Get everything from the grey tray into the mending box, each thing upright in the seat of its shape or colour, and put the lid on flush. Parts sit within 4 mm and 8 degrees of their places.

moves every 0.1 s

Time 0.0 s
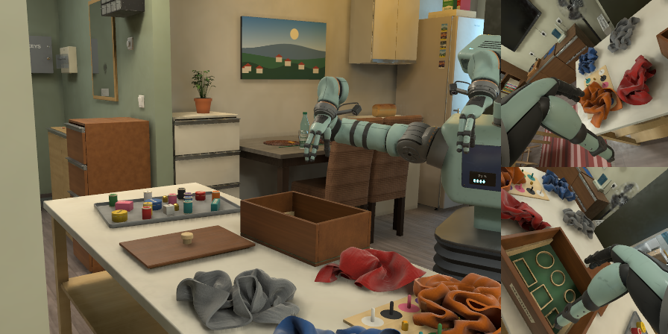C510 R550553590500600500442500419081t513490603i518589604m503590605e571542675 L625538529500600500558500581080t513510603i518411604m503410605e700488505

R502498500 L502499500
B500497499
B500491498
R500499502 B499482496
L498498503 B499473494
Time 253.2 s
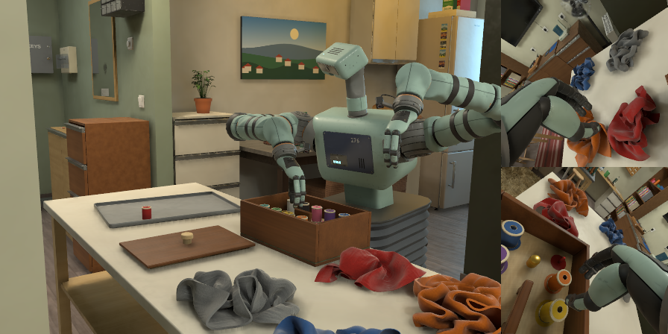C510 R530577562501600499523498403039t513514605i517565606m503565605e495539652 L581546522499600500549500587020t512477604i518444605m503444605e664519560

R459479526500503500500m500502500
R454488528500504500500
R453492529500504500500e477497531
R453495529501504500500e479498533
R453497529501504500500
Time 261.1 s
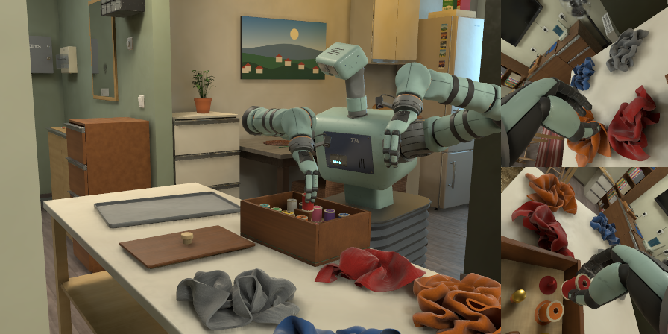C510 R541575550500600501507501400021t513522604i518555605m504556605e509534641 L581546522499600500549500587020t512477604i518444605m503444605e664519560

R513521493
R504513499e505508497
R501505501e503502499
R500500502
hold
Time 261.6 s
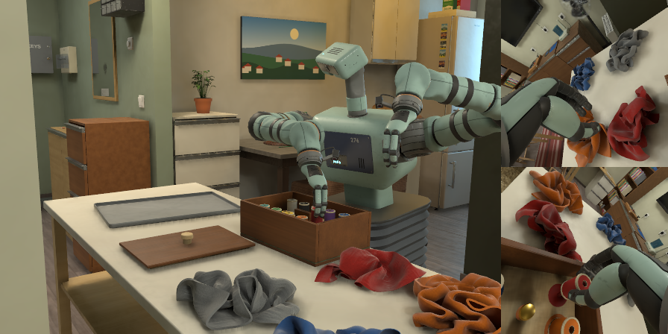C510 R544581548500600500508500400021t513522604i518555605m504556605e513537639 L581546522499600500549500587020t512477604i518444605m503444605e664519560

hold
hold
hold
R499498503
hold
hold
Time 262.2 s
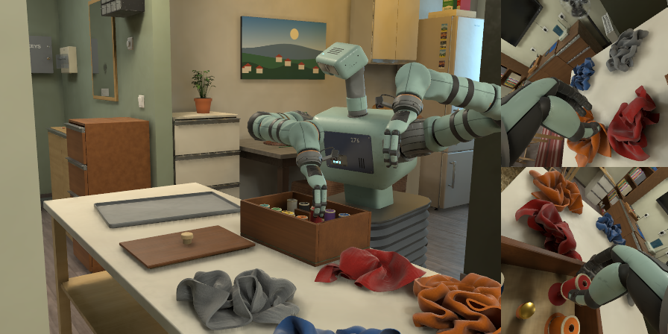C510 R544581548500600500507500400021t513522604i518555605m504556605e512537639 L581546522499600500549500587020t512477604i518444605m503444605e664519560

hold
R499501502
R499504502499500500500
R500507502
R500509502
R500510502
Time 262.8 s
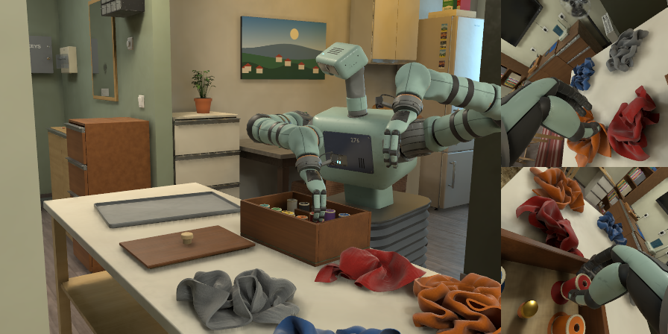C510 R544585548500600500507500400021t513522604i518555605m504556605e511539640 L581546522499600500549500587020t512477604i518444605m503444605e664519560

R501510502
R500508502
R500505502
R500502502
hold
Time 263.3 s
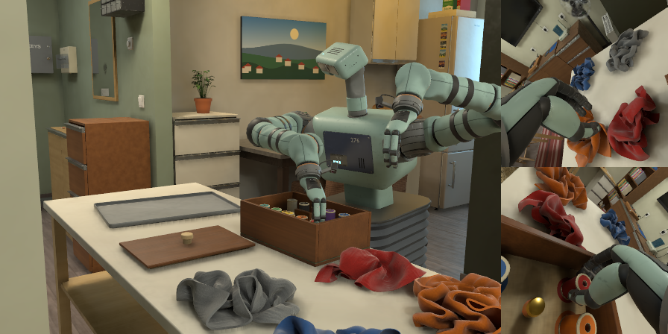C510 R544590548500600500508500400021t513522604i518555605m504556605e511542639 L581546522499600500549500587020t512477604i518444605m503444605e664519560

hold
Rt501511497i500494498m500497499
Rt500504500i500498500m500499500
Rt500499500i500501500m500501500
Rt500499500i500501500m500501500
Rt500498500i500502500m500502500
Rt500498500i500502500m500502500
Rt500495500i500506500m500505500
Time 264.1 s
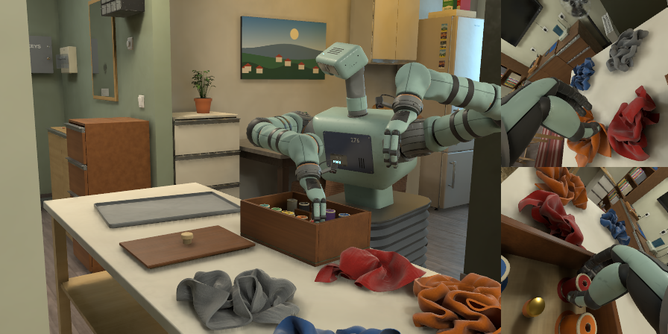C510 R544590548500600500508500400027t513519605i518558606m504559605e511542639 L581546522499600500549500587020t512477604i518444605m503444605e664519560

Rt500496500m500504500
Rt500498500
hold
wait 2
R500490502
R498481502
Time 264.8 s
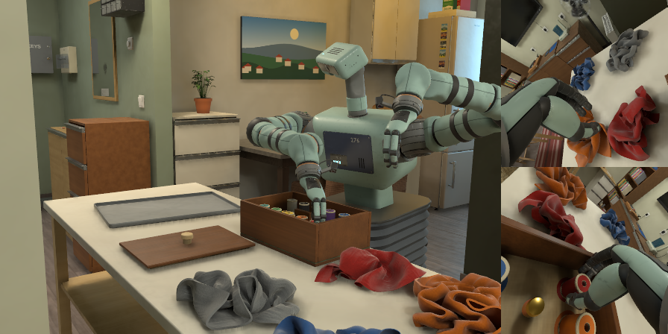C510 R544588548500600500507500400034t513516605i518563606m504563605e511541640 L581546522499600500549500587020t512477604i518444605m503444605e664519560

R492470503500502500500
R483462505500505500500t500498500i500502500m500502500
R471465507500508500500t500495500i500505500m500505500
R461472509500511500500m500505500
R455481510500513500500
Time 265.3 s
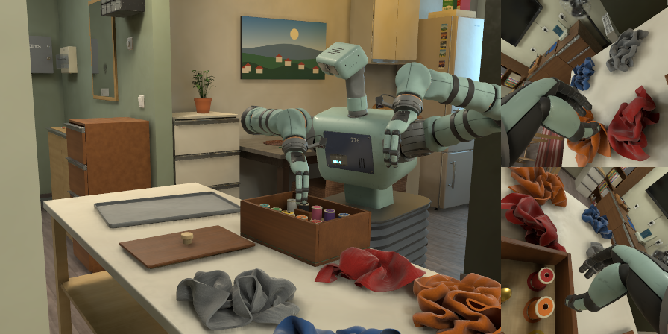C510 R531572550500600500496500400042t512512605i518567606m504567605e506532644 L581546522499600500549500587020t512477604i518444605m503444605e664519560

R451489510500513500500e484492513
R450495510500514500500
R450498511500514500500
R450500511500514501500
R450499510500514501500
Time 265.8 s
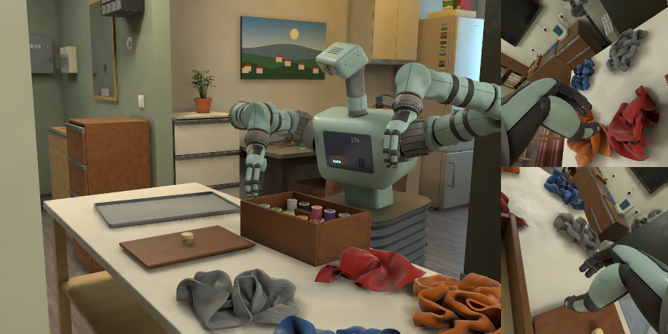C510 R504570556500600499470499405044t512511605i518568606m504568605e497530652 L581546522499600500549500587020t512477604i518444605m503444605e664519561

R450501510501513500500
R450504511501514500500
R452508511500514501500
R453513511500513501500
R456521510500512500500
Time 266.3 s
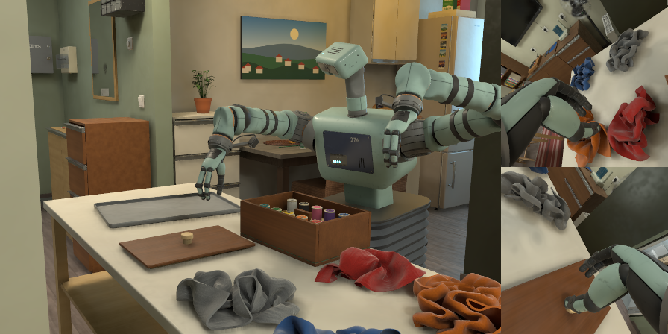C510 R476574561500600500446501416044t512511605i518568606m504568605e492533656 L581546522499600500549500587020t512477604i518444605m503444605e664519561

R461527508500511500500
R471533507500508501500
R481536506499506501500e501519496
R490530504e502515496
R497520502e503512496
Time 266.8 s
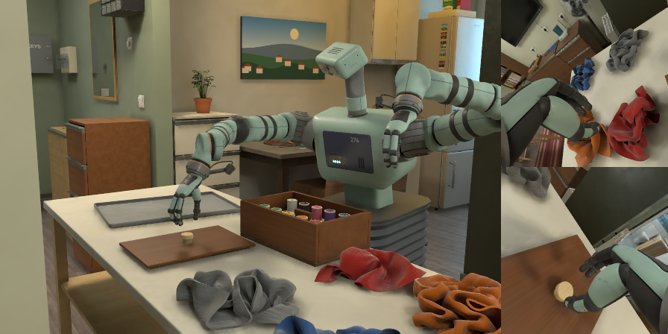C510 R462592564501600500435501424044t512511605i518568606m504568605e492542655 L581546522499600500549500587020t512477604i518444605m503444605e664519561

R500509502
hold
hold
hold
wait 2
R502498502
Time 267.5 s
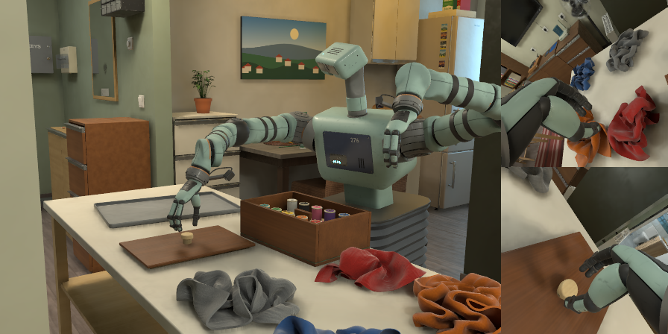C510 R461595564500600500435500424044t512511605i518568606m504568605e492544655 L581546522499600500549500587020t512477604i518444605m503444605e664519561

hold
hold
hold
R501502503500501500500
R501506503
R501510503
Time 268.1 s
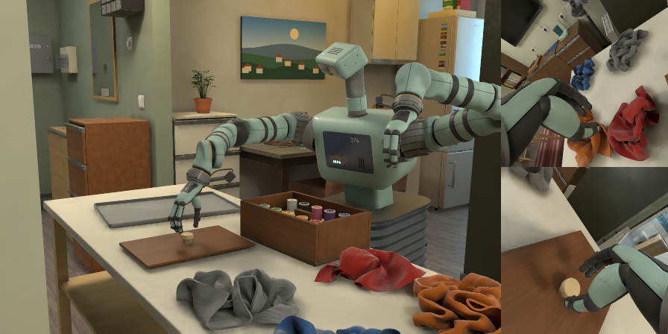C510 R462596564500600500434500424044t512511605i518568606m504568605e491544655 L581546522499600500549500587020t512477604i518444605m503444605e664519561

R501512502500500501500
R500512502
R500511503500500500500
R501508502
R501505502
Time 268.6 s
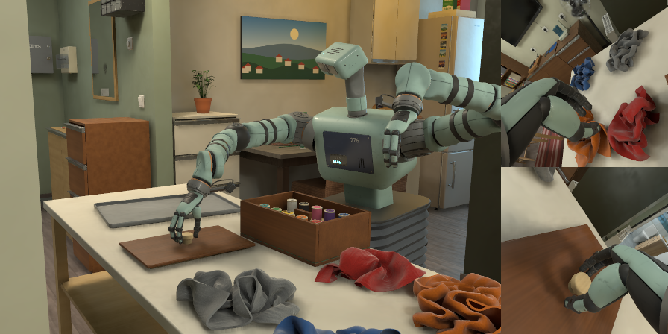C510 R462603564500600500435500424044t512511605i518568606m504568605e492548654 L581546522499600500549500587020t512477604i518444605m503444605e664519561

hold
hold
Rt500504500i500497500m500497500
Rt500506500i500495500m500495500
Rt500506500i500495500m500495500
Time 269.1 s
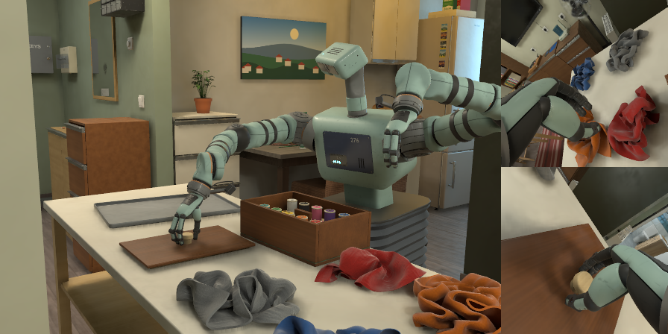C510 R462604564500600500435500424037t512515605i518564606m504565605e492548654 L581546522499600500549500587020t512477604i518444605m503444605e664519561

Rt500505500i500494500m500495500
Rt500505500i500494500m500495500
Rt500504500i500494500m500495500
Rt500505500i500494500m500495500
Rt500505500i500493500m500495500
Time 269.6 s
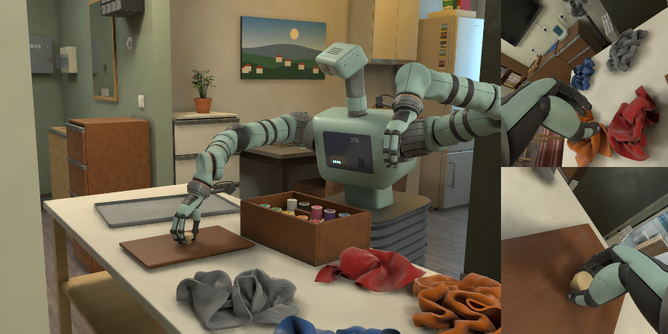C510 R462604564500600500435500424023t513521605i518556606m504557605e492548654 L581546522499600500549500587020t512477604i518444605m503444605e664519561

Rt500501500i500498500m500495500
Rm500495500
Rt500503499i500495499m500499500
Rt501510498i499491498m500499499
Rt501515496i499488497m500497498
Rt501516495i499488496m500496498
Rm500496498
Ri499488496
Rt501516496m500496499
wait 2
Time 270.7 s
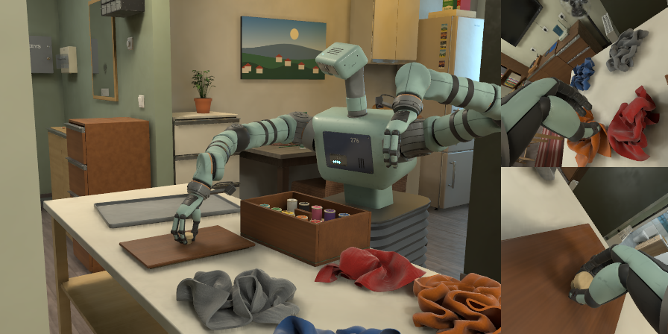C510 R462604564500600500435500424018t512523604i518553605m503554605e492549654 L581546522499600500549500587020t512477604i518444605m503444605e664519561

Rt502517495m500495498
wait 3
R500494503
R500491503
R501486502
R501483502
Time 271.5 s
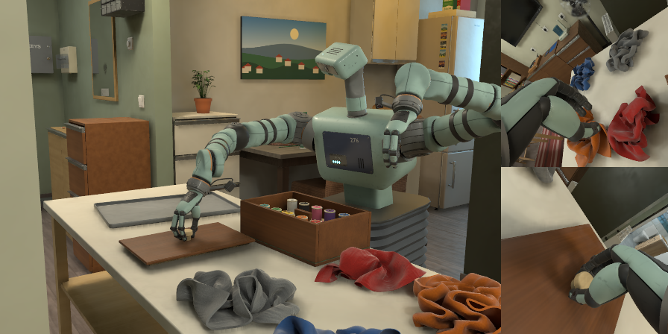C510 R462601564500600500435500424018t513523604i518553606m503554605e492547655 L581546522500600500549500587020t512477604i518444605m503444605e664519561

R501481503
R501484503
R501490502
hold
hold
hold
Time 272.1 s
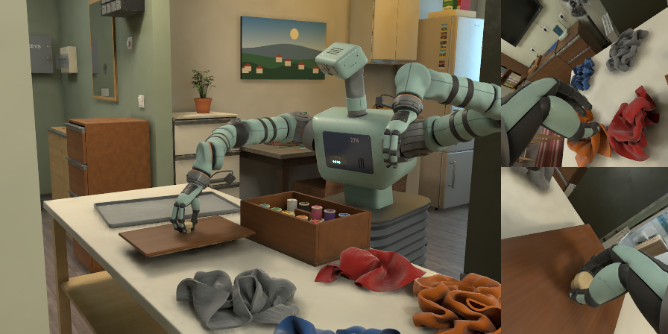C510 R462597564500600500435500424018t513523604i518553606m503554605e491545655 L581546522500600500549500587020t512477604i518444605m503444605e664519561

hold
R501496503
R501492503
R501485503
R502477502t501517495
R502470502500499500500
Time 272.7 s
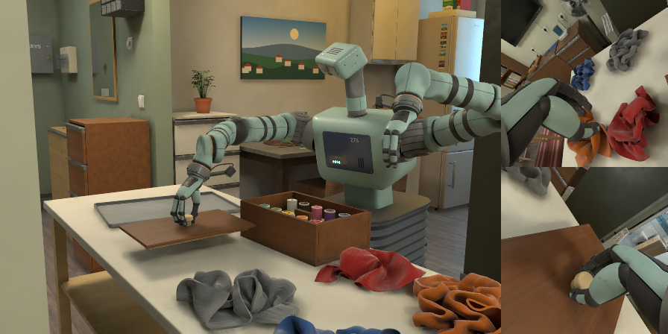C510 R462590564500600500435500424018t512523604i518553606m503554605e491542656 L581546522500600500549500587020t512477604i518444605m503444605e664519561

R504463503500498500500
R507454504500496500500
R512448505500493500500e501477502
R518446506500489500500e501475504
R524452506501486500500e502479505
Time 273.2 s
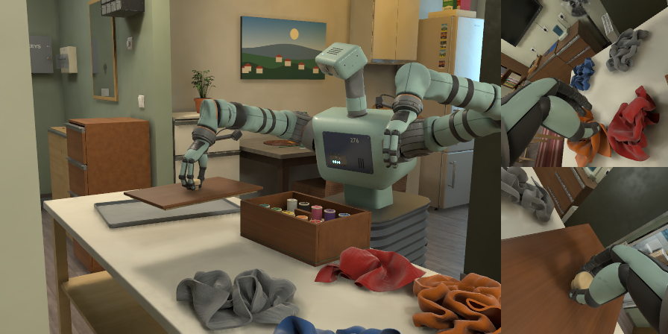C510 R468566565499600500446500416018t512523604i518553605m503554605e490531658 L581546522499600500549500587020t512477604i518444605m503444605e664519561

R527462507501483500500e500486505
R529473507500481500500e497493506
R530482507500481500500e497496505
R530489507501481500500e498500505
R530493507501481500500e498503503
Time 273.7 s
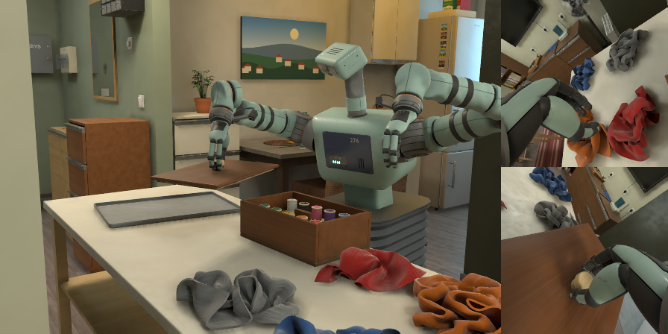C510 R484556568498600501478501402018t512523604i518553605m503554605e488526663 L581546522499600500549500587020t512477604i518444605m503444605e664519561

R530496507500481500500e498504501
R530497507500481500500e498506501
R530497507501481500500e500506500
R531499507501482500500e501506497
R531498507500481500500e501506497
